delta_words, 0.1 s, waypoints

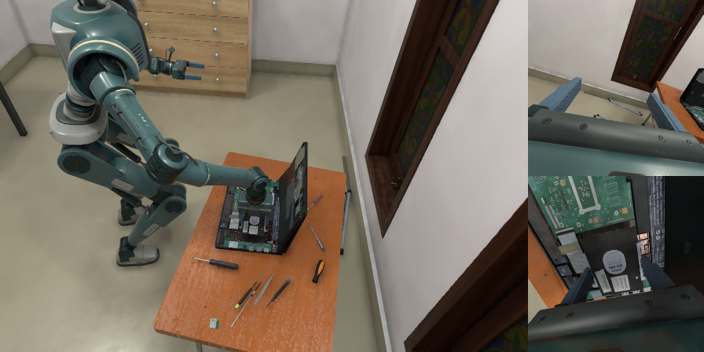R 17 1015 782, 0 100 0, 100 0 -9, 78. L -252 876 1529, 100 8 -1, 0 -8 -100, 110. Base. Camera 1069, 4 71 70, 100 -5 0

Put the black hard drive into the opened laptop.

R left 4 down 17 away 2 ccw 1 close 10 B500501500
